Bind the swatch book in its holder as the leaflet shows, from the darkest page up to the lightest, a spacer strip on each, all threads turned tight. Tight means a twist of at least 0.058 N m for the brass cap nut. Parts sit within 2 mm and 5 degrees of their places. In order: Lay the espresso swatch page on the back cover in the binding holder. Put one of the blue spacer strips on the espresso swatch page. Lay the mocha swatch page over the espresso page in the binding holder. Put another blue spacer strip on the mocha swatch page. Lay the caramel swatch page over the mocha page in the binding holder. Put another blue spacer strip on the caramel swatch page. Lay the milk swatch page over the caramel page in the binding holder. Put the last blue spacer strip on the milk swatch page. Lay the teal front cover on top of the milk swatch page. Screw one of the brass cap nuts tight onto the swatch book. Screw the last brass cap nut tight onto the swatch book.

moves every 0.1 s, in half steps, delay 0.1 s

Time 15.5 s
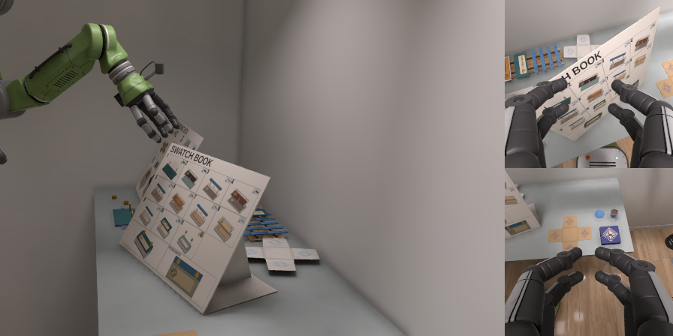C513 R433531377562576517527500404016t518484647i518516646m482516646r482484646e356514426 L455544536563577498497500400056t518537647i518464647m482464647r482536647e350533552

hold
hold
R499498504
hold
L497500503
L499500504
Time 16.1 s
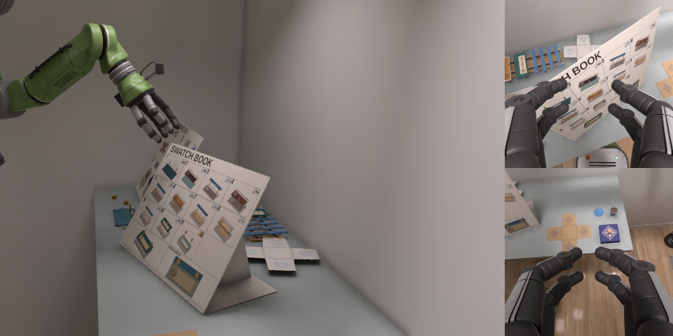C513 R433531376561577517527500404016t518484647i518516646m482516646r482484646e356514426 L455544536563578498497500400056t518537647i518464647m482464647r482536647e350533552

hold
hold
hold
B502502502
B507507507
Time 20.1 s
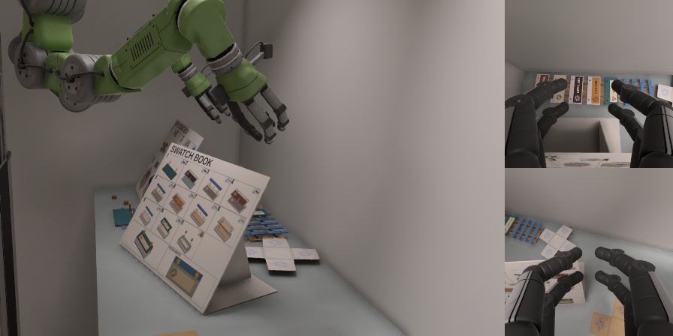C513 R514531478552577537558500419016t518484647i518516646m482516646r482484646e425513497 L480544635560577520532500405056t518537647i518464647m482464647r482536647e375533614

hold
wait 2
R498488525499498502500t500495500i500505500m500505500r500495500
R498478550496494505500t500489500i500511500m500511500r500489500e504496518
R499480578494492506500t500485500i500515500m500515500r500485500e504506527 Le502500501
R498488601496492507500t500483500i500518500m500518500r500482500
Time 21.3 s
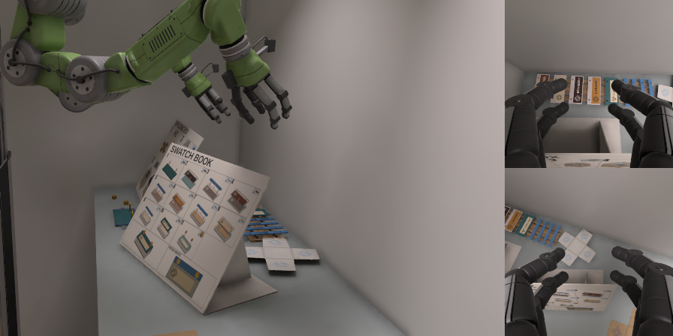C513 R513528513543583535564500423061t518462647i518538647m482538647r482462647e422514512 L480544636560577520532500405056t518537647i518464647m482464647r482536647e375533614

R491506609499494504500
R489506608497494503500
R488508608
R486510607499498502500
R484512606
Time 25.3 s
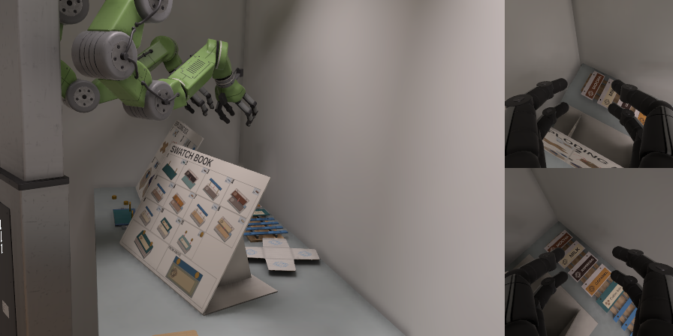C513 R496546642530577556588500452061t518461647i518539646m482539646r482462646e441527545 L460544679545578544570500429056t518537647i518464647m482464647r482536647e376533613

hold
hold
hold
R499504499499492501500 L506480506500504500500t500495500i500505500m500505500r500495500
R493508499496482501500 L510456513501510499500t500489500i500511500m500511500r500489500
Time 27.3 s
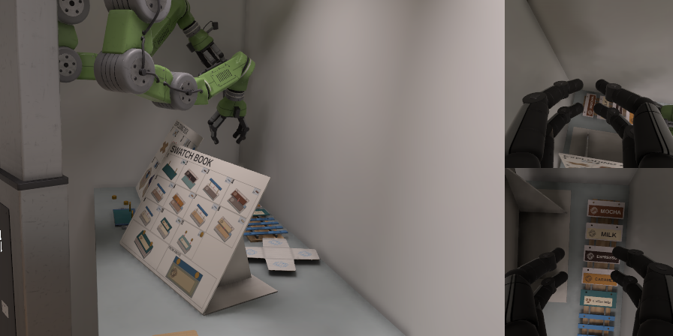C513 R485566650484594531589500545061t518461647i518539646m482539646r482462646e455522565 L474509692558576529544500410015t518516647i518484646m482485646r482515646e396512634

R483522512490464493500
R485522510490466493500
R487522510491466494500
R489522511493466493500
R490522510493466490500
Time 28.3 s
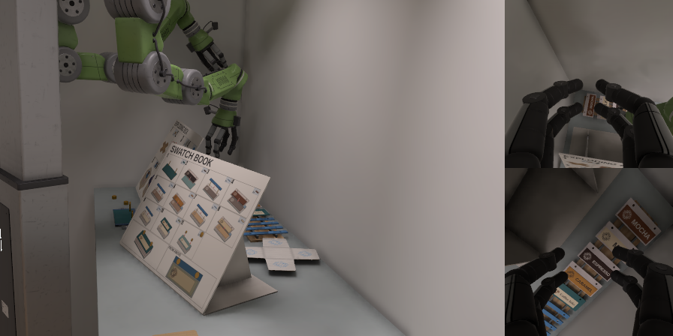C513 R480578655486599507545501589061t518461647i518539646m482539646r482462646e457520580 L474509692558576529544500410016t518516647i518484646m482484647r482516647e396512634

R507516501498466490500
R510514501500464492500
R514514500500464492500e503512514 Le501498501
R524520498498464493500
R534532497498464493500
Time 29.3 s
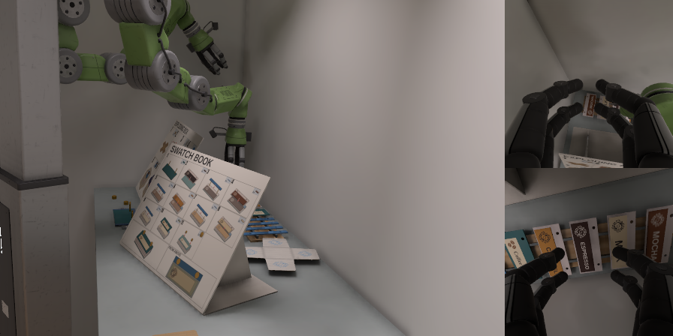C513 R493595655498600499480500598061t518461647i518539646m482539646r482462646e461524586 L474509692558576529544500410016t518516647i518484646m482484647r482516647e396512634

R507554496501486496500
R500530497
R497510497501498499500
R497500497
hold
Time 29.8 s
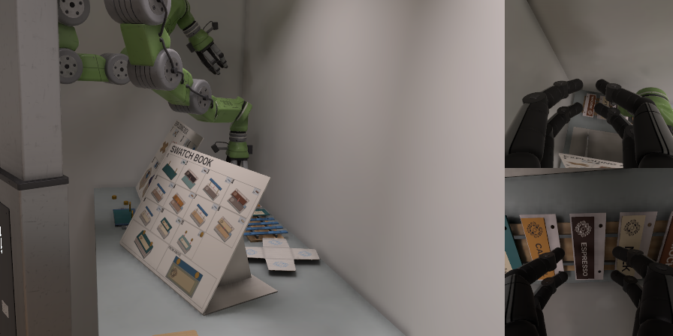C513 R495605655500600500470500595061t518461647i518539646m482539646r482462646e462527587 L474509692558576529544500410016t518516647i518484646m482484647r482516647e396513634

hold
hold
L501498496
hold
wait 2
R499516499
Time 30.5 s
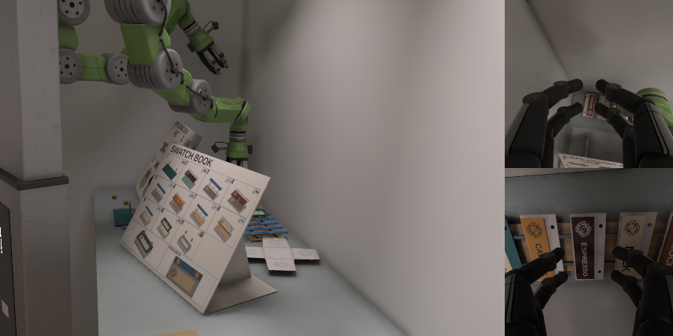C513 R495605655500600500470500596061t518461647i518539646m482539646r482462646e461527587 L475509692558576529544500410016t518516647i518484646m482484647r482516647e396512634

R499534499501500501500 L500500497
R497544497
R499542499
R499534499
R499522496
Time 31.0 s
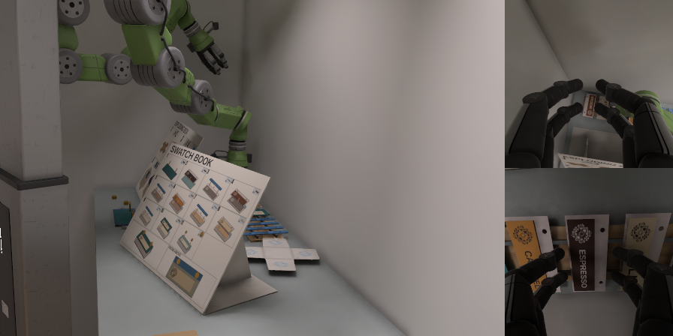C513 R495614655500600500470500596061t518461647i518539646m482539646r482462646e463527589 L475509692558576529544500410016t518516647i518484646m482484647r482516647e396513634

R499510496
hold
hold
Rt500503500i500497500m500497500r500503500
Rt500509500i500492500m500492500r500508500
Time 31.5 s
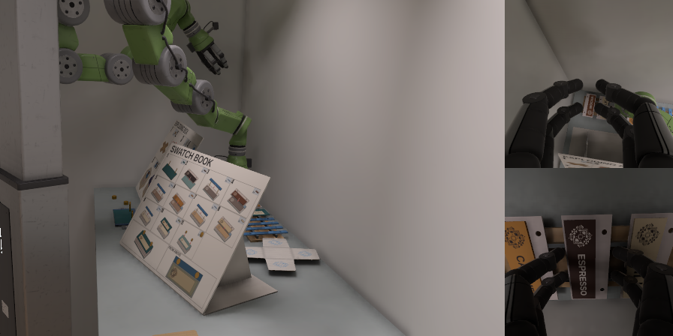C513 R495617655500600500471500596061t518461647i518539646m482539646r482462646e463527590 L475509692558576529544500410016t518516647i518484646m482484647r482516647e396513634

Rt500512500i500488500m500488500r500512500
Rt500502500i500497500m500497500r500503500
Rt500504498i500492498m500492498r500507498
Rt500506498i500490498m500490498r500510498
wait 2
R499496499
R499492499
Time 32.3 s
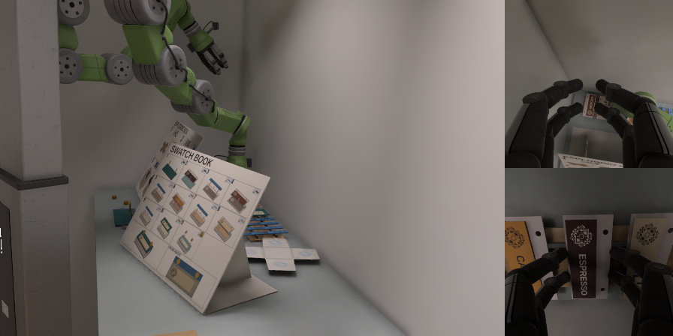C513 R495617655500600500471500596053t518466647i518535646m482534646r482465646e463527590 L475509692558576529544500410016t518516647i518484646m482484647r482516647e396513634

R499490499
R499488499t500504499i500494499m500494499r500507499
R499486499t500506499i500492499m500491499r500509499
R499480499t500507499i500491498m500490498r500510498
R499478496500504500500
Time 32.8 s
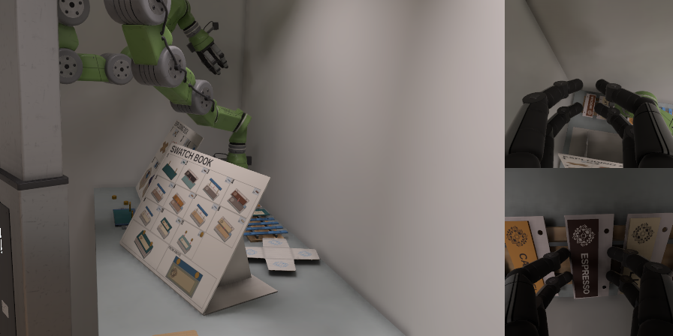C513 R495614656500600501470499596048t518468646i518532646m482532646r482468646e463527589 L475509692558576529544500410016t518516647i518484646m482484647r482516647e396513634

R500468494501510499500i500490498 L498500493
R503444477501518496500t500506499i500492499m500492499r500507499e488518469 L507514476e501500499
R507424459500526494500t500506500i500494500m500494500r500506500e482520452 L518528456499502501500e501516479
R509440450501524496500t500499501i500503502m500503502r500498502e488516455 L519530449500502503500e503520477
R507472467i500506502m500507502r500494502e497508477 L511516469
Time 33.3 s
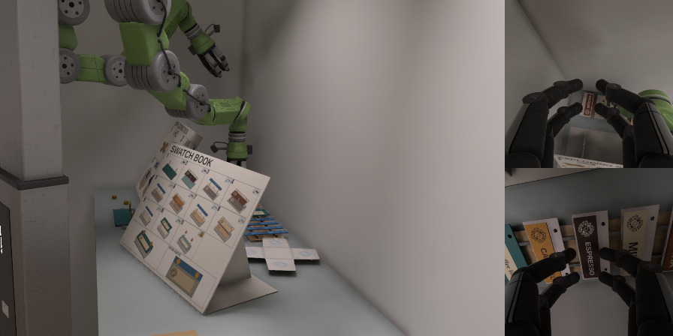C513 R496600650503600501485499599025t518479645i518519644m482519644r482481645e459531579 L477513686558577528544500410016t518516647i518484646m482484647r482516647e396515630

R501496487497504500500i500506502
hold
hold
R500500500500500500500
hold
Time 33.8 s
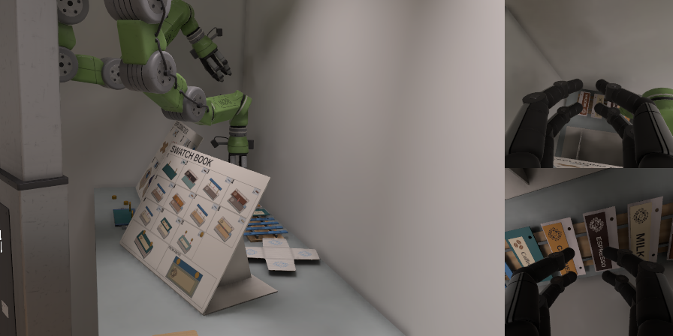C513 R497599648503600500488500599035t518475646i518526647m482526646r482475646e459531579 L478514684557577528543500410016t518516647i518484646m482484647r482516647e396516630

hold
hold
hold
hold
R494504511500494500500t500495500i500505500m500504500r500495500 L499488499500508500500
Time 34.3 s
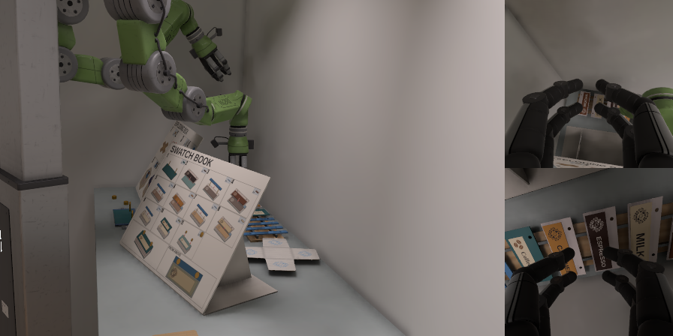C513 R497599648503600501488500599035t518475646i518526647m482526646r482474646e459531579 L478514684557577528543500410016t518516647i518484646m482484647r482516647e396516630

R490512524500486503500t500489500i500510500m500510500r500490500 L497478497501516499500
R489524531499480504500t500487500i500512500m500512500r500487500 L496472499500520497500
R491534533499476504500i500509500 L497476500500520497500
R493540521500482503500 L499482499501512499500
R497536506501490501500r500498500 L499494499500504500500
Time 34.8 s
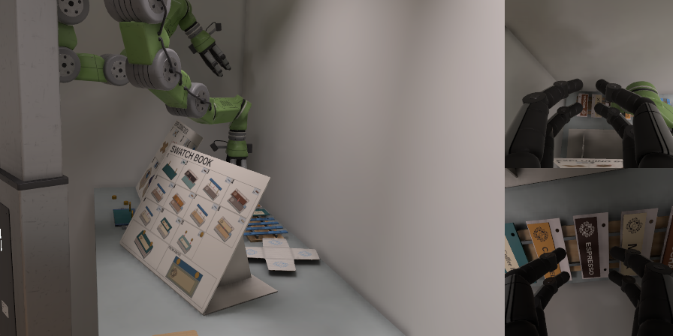C513 R495604654501600500475501597059t518462646i518537647m482537646r482463646e461528586 L478509684562576520531500405016t518516647i518484646m482484647r482516647e396513633

R499522496
hold
hold
R499498499
hold
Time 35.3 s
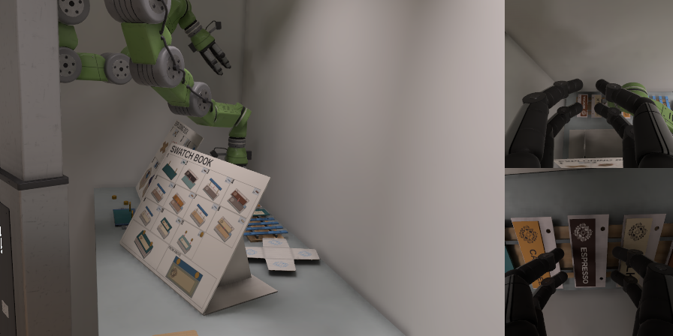C513 R495610655500600500471500596062t518461646i518538647m482538646r482461646e461528587 L478509684562576519529500404016t518516647i518484646m482484647r482516647e396512633

hold
hold
R500498497
R500498497 L499498496
hold
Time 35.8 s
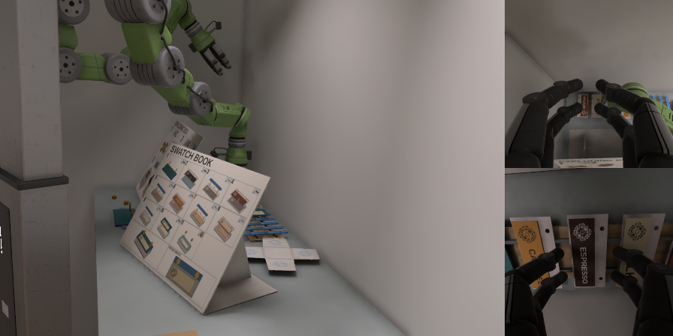C513 R495610655500600500471500596062t518461646i518538647m482538646r482461646e462528587 L478509684562576519529500404016t518516647i518484646m482484647r482516647e396512633

hold
hold
R501516499
R503534500500498500500
R501532499
R499522499
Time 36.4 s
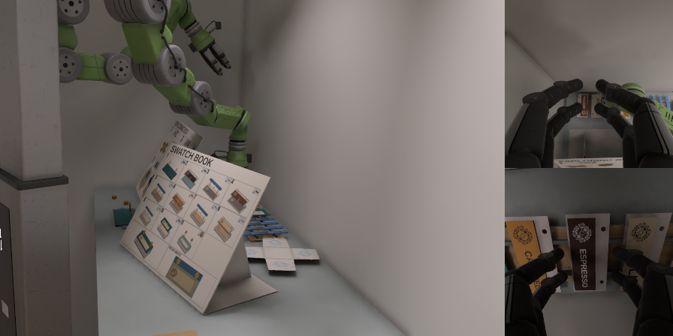C513 R495614655500600500470500595062t518461646i518538647m482538646r482461646e463528589 L478509684562576519529500404016t518516647i518484646m482484647r482516647e396512633

hold
R499500499
Rt500503500i500497500m500497500r500503500
Rt500508500i500492500m500492500r500508500
Rt500512500i500488500m500488500r500512500
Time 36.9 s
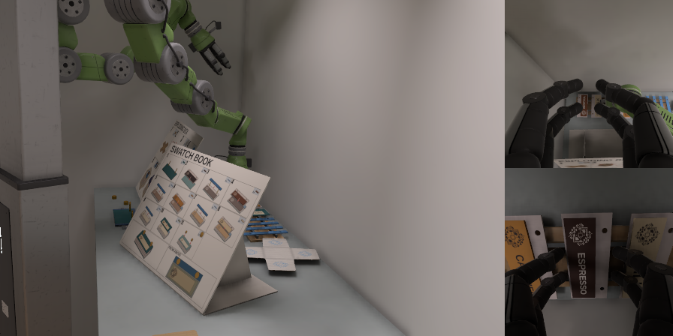C513 R495617655500600500470500595061t518461646i518538647m482538646r482461646e463527590 L478509684562576519529500404016t518516647i518484646m482484647r482516647e396512633

Rt500501500i500498500m500499500r500501500
Rt500503499i500494498m500495499r500505499
Rt500506498i500490497m500490498r500510498
Ri500490498m500490498
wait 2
R500498497t500504500i500493499m500494499r500507499
R499494499
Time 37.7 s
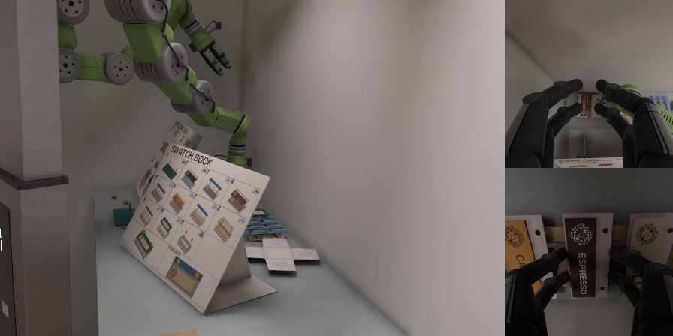C513 R495617655500600500470500595053t518466646i518534646m482534646r482465646e463527590 L478509684562576519529500404016t518516647i518484646m482484647r482516647e396512633

R499494499
R499492499
Ri500496500
R499494499t500506499i500493499m500493499r500508499
R500492497t500507499i500491499m500491499r500509499
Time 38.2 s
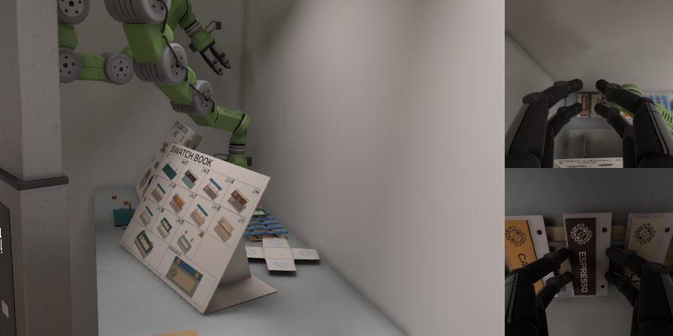C513 R495615656500600500470500595045t518468646i518530646m482530645r482469646e463527590 L478509684562576519529500404016t518516647i518484646m482484647r482516647e396512633

R500492497i500492499m500492499
R499492496i500493499m500493499
R499488499r500508499
R499488499
R500488497t500503499r500509498
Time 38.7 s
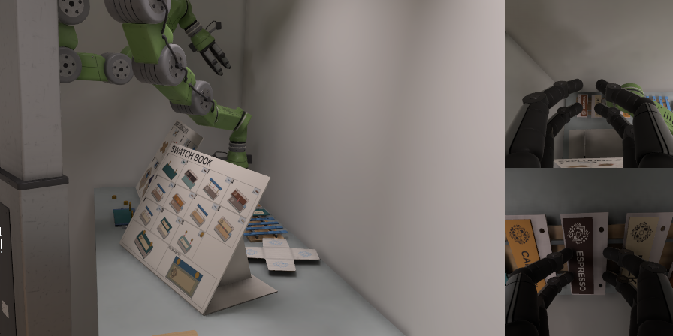C513 R495613656500600500470500595038t518473646i518526646m482527646r482470646e462528589 L478509684562576519529500404016t518516647i518484646m482484647r482516647e396512633

R499484496500506500500
R500474492500512500500
R504452470500522500500
R509432448500530500500 L501502493
R512434425500534500500 L507514476
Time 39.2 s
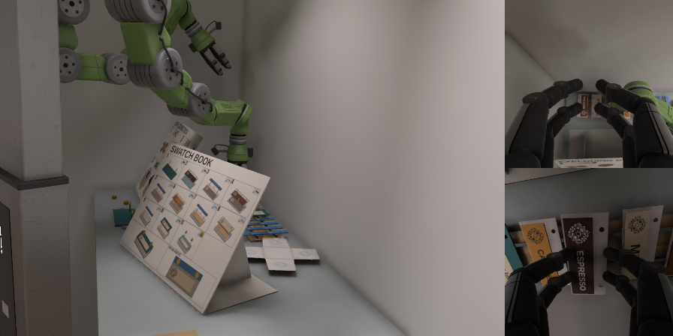C513 R496605652500600500482500598038t518473646i518526646m482527646r482470646e461529585 L478509684562576519529500404016t518516647i518484646m482484647r482516647e396512633

R516446409499536501500 L516530455500500503500
R518460401499538501500 L526544433499500504500
R523468399499536501500 L533550418499500504500
R524476398499534501500 L537550410499500504500
R523478396497536500500 L538546409499500504500
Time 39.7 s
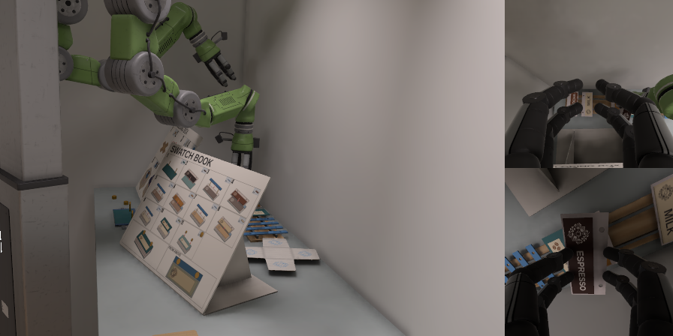C513 R501592625500600501517499598038t518473646i518526646m482527646r482470646e456534562 L485521666559578518530500405016t518516647i518484646m482484647r482516647e396519624

R523482396497534500500e482510444 L536542409499500504500e508520466
R526484396497532500500e481508448 L536542406497500506500e509518467
R526488396499532501500e482504452 L537540408497502506500e512512470
R528488396499532501500e482502458 L538536406499502504500e512506470
R530490398497530500500 L537538408499500504500e515508470
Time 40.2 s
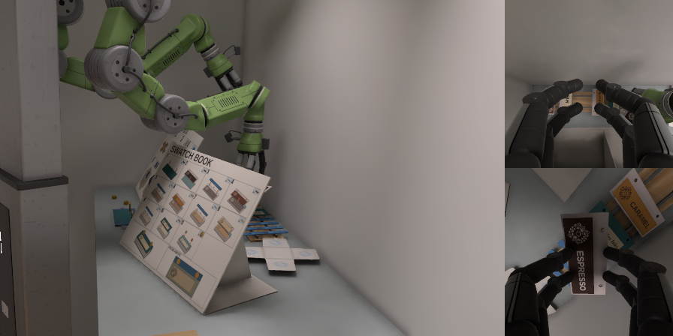C513 R508589600499600501544499590038t518473646i518526646m482527646r482470646e451535550 L495531644556581517529500404016t518516647i518484646m482484647r482516647e397522617

R530488398499530499500 L537538408499500504500e519508471
R530488401499528499500 L537540408497500503500e521506473
R530488401497528500500 L536542409497500503500e522504471
R533486401497526500500 L534546410499502504500
R533486401499526499500 L534548413499502504500
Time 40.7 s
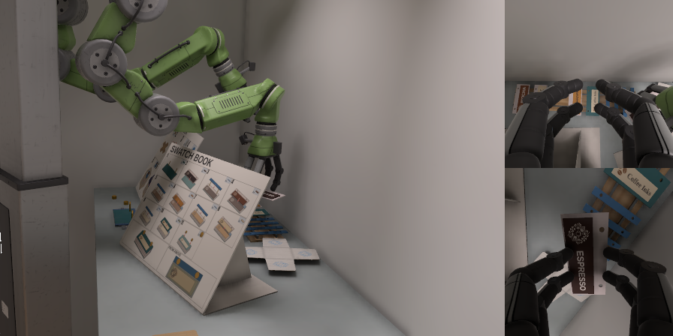C513 R516586573500600501566500575038t518473646i518526646m482527646r482471646e447535542 L506542619552584517530500405016t518516647i518484646m482484647r482516647e403524609

R534484402499526499500 L531554416496500504500
R534482402499524499500 L530558420497500503500
R534480402497524500500 L529566425499500504500
R533478403497524500500 L526572430499500504500
R533476403499524499500 L522580437497502503500
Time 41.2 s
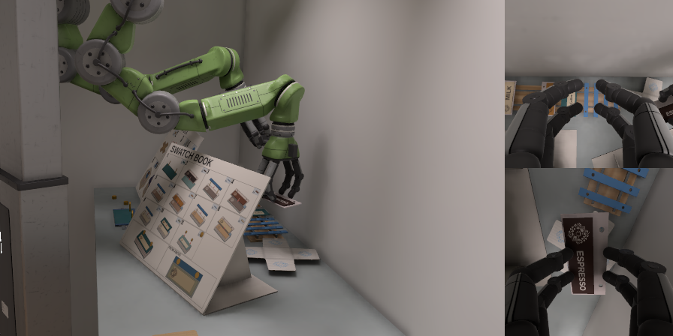C513 R526581547500600500582500558038t518473646i518526646m482527646r482471646e450533539 L515559597548586516530501405016t518516647i518484646m482484647r482516647e410524601

R530476406499524499500 L519588446497502503500
R524478420499522499500 L516594457497500503500
R518480442499518499500 L512598467497500503500
R508488469 L507602479499500504500
L503600486499500504500
